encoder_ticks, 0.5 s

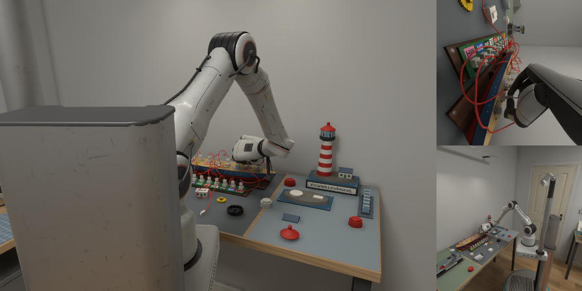R joints 31 43 100 -67 -66 -1, 753 -173 78, 80 -9 -59, 20 97 12, 0, tips 20 54 153, 26 80 156, 9 64 89, -14 61 79, -31 60 72. Torso joints 554. Base. Camera -491 -192 534, 95 11 -29, 11 -99 -2
2401,2539,3180,1287,1294,2034,0,20,54,153,26,80,156,9,64,89,-14,61,79,-31,60,72,554,0,0,2048

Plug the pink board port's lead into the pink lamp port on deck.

2385,2523,3230,1374,1345,1975,0,28,78,140,31,55,141,9,64,89,-14,61,79,-31,60,72,554,0,0,2048
